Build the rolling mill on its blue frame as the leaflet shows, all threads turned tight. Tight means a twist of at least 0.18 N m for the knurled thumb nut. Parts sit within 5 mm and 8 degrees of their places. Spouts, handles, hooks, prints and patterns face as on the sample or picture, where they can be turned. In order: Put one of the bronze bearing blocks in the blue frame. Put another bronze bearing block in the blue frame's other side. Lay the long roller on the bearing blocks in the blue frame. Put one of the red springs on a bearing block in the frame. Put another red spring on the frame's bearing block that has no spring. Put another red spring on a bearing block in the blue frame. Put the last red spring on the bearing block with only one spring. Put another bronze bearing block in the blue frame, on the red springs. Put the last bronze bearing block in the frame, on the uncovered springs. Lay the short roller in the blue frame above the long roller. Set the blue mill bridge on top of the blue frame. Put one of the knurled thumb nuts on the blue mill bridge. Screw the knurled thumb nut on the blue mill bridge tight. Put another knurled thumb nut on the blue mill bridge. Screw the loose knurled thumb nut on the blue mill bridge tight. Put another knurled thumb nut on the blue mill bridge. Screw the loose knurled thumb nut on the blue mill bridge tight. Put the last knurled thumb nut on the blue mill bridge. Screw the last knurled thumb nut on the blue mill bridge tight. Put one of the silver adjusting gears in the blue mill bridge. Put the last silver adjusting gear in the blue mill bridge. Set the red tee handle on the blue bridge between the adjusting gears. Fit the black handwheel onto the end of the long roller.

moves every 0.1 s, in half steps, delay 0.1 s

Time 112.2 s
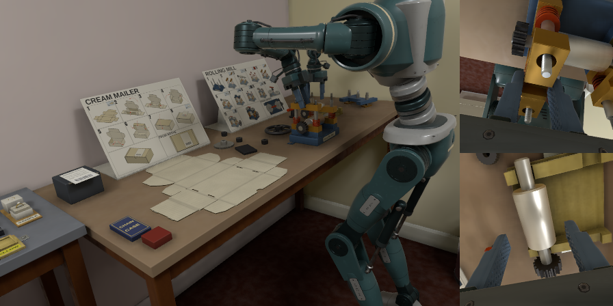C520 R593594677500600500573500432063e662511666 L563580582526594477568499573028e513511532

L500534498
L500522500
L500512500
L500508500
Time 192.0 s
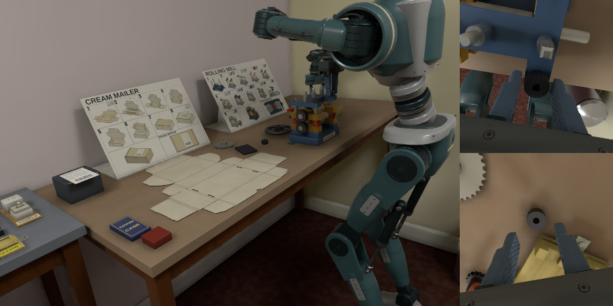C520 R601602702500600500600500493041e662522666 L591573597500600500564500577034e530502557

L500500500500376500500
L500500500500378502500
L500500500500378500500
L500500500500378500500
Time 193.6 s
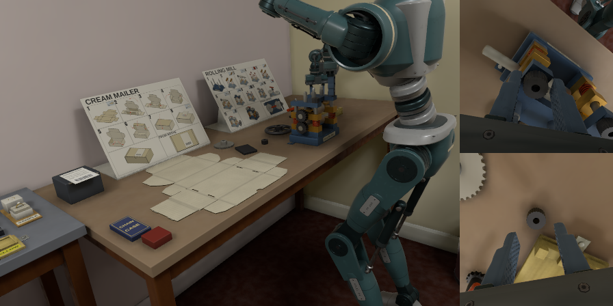C520 R601602702500600500600500493041e662522666 L591573597499600501476501403027e537486557

L500500498498614500500e486520500
L500500498498624500500
L500500500498624500500
L500500500498622500500
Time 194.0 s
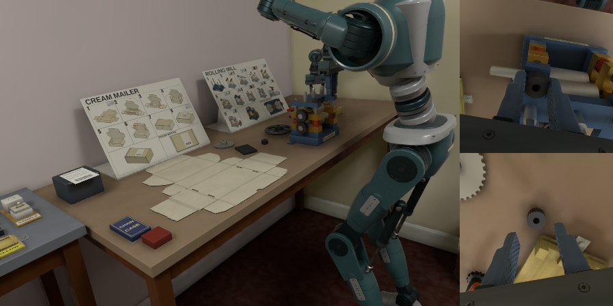C520 R601602702500600500600500493041e662522666 L591573597500600501414500450025e534491557

L500500500498624500500
L500500500498624500500
L500500500498622500500e494516501
L500500500500622500500
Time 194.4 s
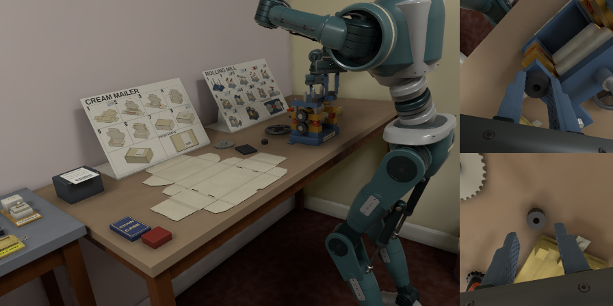C520 R601602702500600500600500493041e662522666 L591573597500600501403500526025e532495557

L500500500500624502500
L500500500500622502500
L500500500500622502500
L500500500500624500500e498512502
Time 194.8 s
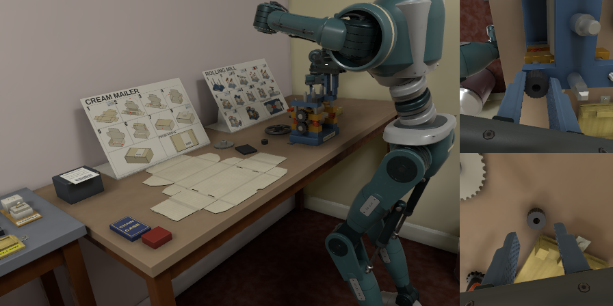C520 R601602702500600500600500493041e662522666 L591573597500600501459499591025e531499557

L502500498500624500500
L502500498500624500500
L502500498500624500500
L502500498500622500500
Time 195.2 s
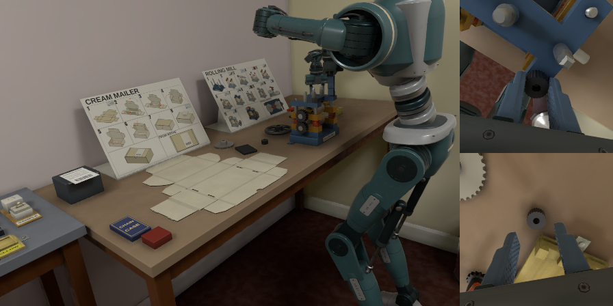C520 R601602702500600500600500493041e662522666 L591573597500600500547500589025e530502557

L502500498500622500500e500510502
L502500498500624500500
L502500498500624500500
L500500498500624500500
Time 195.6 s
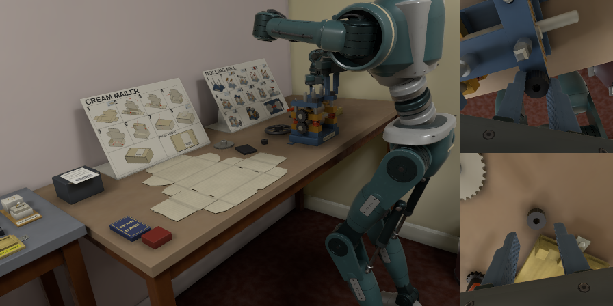C520 R601602702500600500600500493041e662522666 L591573597499600500598500519025e530505557

L500500498500622500500e500504500
L500500498500614500500
L500500498500574500500
L500500498500532500500
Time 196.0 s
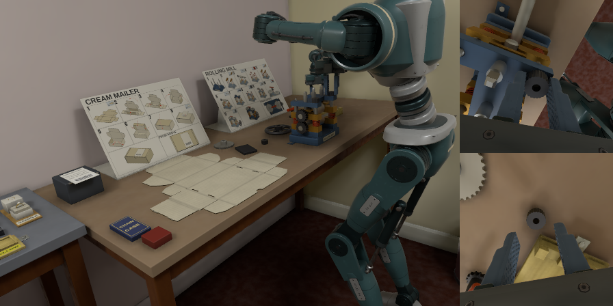C520 R601602702500600500600500493041e662522666 L591574597499600501574501433025e529507557

hold
hold
L500500498500508500510
L502500498500508500509
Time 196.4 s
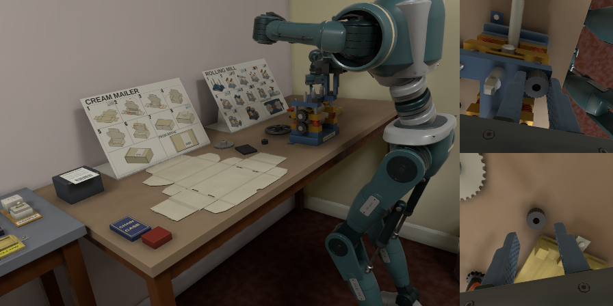C520 R601602702500600500600500493041e662522666 L591574597499600501571501430026e529507557

L500500500
hold
hold
hold
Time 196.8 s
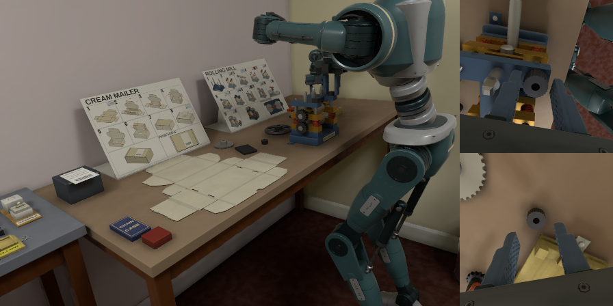C520 R601602702500600500600500493041e662522666 L591574597499600501569501427034e529507557

R500512500502500500500
R500526502
R500542502
R500552502
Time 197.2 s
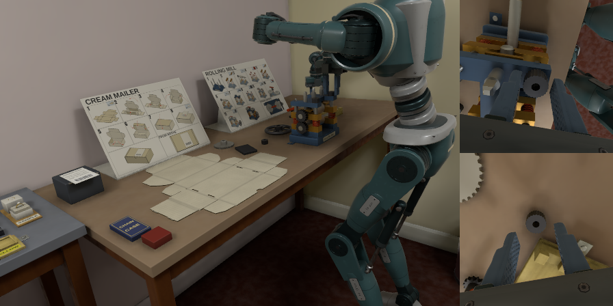C520 R601606702500600500600500493041e661523666 L591574597499600501569501427034e529507557

R500546500
R500532500
R500514500
R500506500
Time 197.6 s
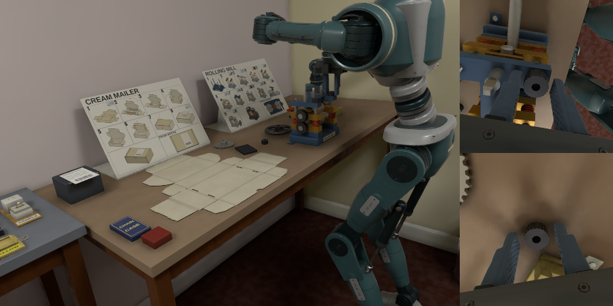C520 R601614702500600500600500493041e659528665 L591574597499600501569501427034e529507557

hold
R500500500500500500460
hold
hold
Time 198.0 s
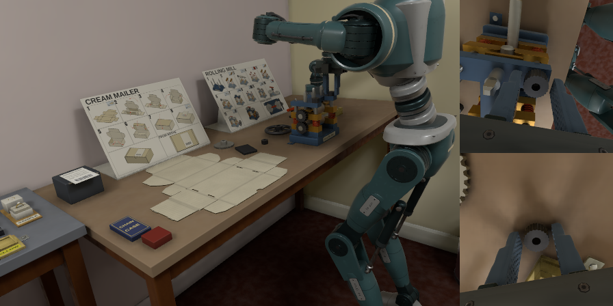C520 R601614702500600500600500493031e658528665 L591574597499600501569501427034e529507557

hold
hold
hold
R500486500 L500488500
R500468498500498500500 L500470500
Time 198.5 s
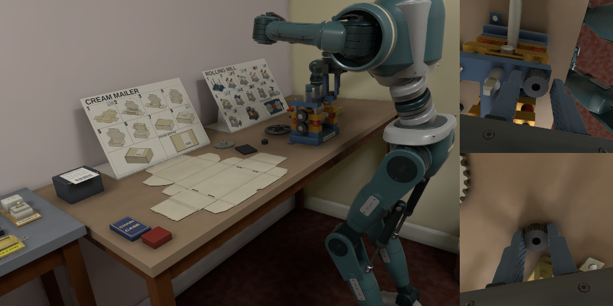C520 R601613702500600500600500493025e659528665 L591573597499600501569501427034e529506557

R497442490500492502500 L498446500500496500500
R493426481500486500500 L496430499500490500507
R487430466500476500500 L484436498500474500500
R483444450500466500500 L469456496500454500500
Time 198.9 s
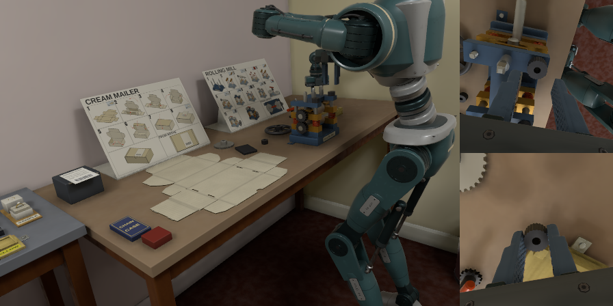C520 R600602699500600501600500501025e662523666 L591561597499600501573501431041e529502555

R480460444500462500500e508472501 L453484495498436500500e479480467
R480468444500462498500 L447502494498426500500
R480472444498462498500 L445512496500420500500
R480472444498460500500 L443514494500416500500
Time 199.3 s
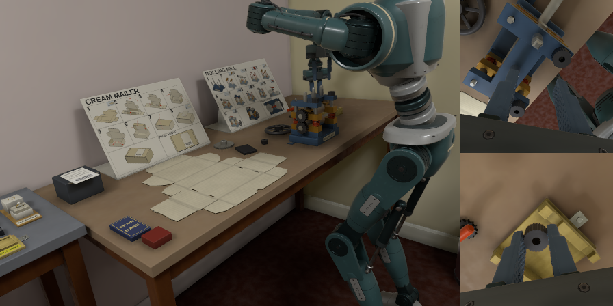C520 R596593688500600501596500528025e665517666 L581558596499600500596501473041e525497549

R480472444500460500500 L443514494500416500500
R482472444500462500500 L445514494500418502500e481496464
R479474442500462500500 L443514494498418502500e483492464
R480472444500460500500 L443514496500418500500
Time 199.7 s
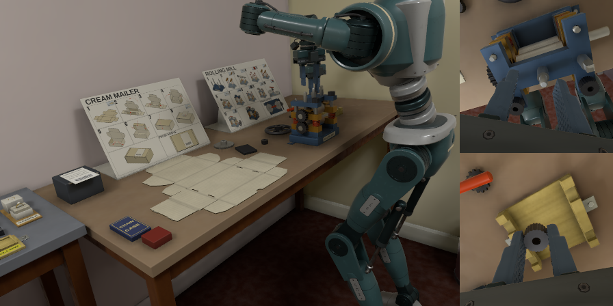C520 R591587674500600501582500558025e664514666 L567562594499600499591501541041e519497539

R480472444500460500500 L445514496500418500500
R480472444498462500500 L443514494500416500500
R482472444498462498500 L443514494500416500500
R482472444500462498500 L445514494500418500500e489498469
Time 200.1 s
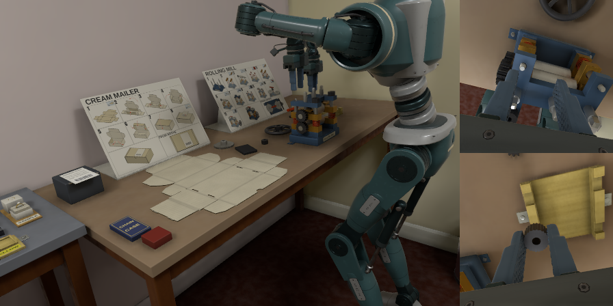C520 R588581664499600501565500576025e662512666 L556564594500600500558500582041e516498533

R480474444500460500500 L445514496498418502500
R480472444500460500500 L445512496498418502500
R480472444500462500500e473480496 L443512494500416502500
R480472444500462500500 L443514494500418500500
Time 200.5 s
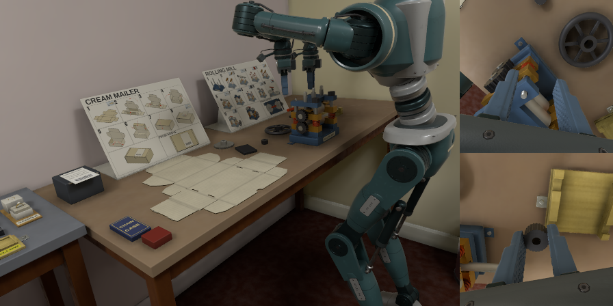C520 R583575650500600501537499593025e655509665 L543568592500600499493501600041e513498525

R480472444498460500500 L443514494500418500500
R482472444498462500500 L445518494500418502500
R482472444500462500500 L445536496500420502500e494510485
R480472444500460500500 L449558495500426502500e495518495
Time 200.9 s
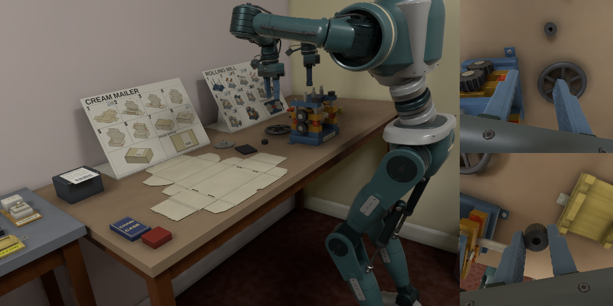C520 R579569638499600501508499600025e649505664 L531572591500600500437500578041e511500521

R478474445500462500500 L461584496500442500500
R480474444500462500500 L473600498500460500500
R482472444500462500500 L484600498500476500500
R482472446500462500500 L492590499500488502500
